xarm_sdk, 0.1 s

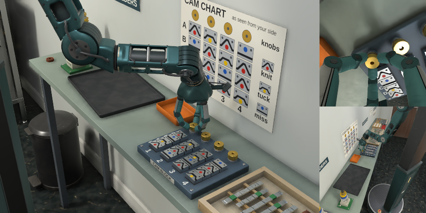R 478 91 50, 0 0 -100, -36 -93 0, 20, tips 0 -19 151, 15 9 151, -15 9 152. Base. Camera 462 -976 729, -7 86 -50, 100 7 -1
arm.set_servo_cartesian([478.4, 91.1, 50.3, 179.7, 0.0, -20.9])
arm.set_gripper_position(114)
arm.move_thumb(0.0, -19.1, 151.5)
arm.move_index(15.3, 8.8, 151.0)
arm.move_middle(-15.4, 8.9, 151.8)
base.move(0.0, 0.0, 0.0)

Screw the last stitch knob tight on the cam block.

arm.set_servo_cartesian([478.4, 90.6, 51.3, 179.9, -0.2, -48.7])
arm.set_gripper_position(28)
arm.move_thumb(0.0, -6.5, 145.6)
arm.move_index(1.4, -0.1, 143.0)
arm.move_middle(1.0, -1.0, 142.0)
base.move(-0.1, 0.0, 0.0)
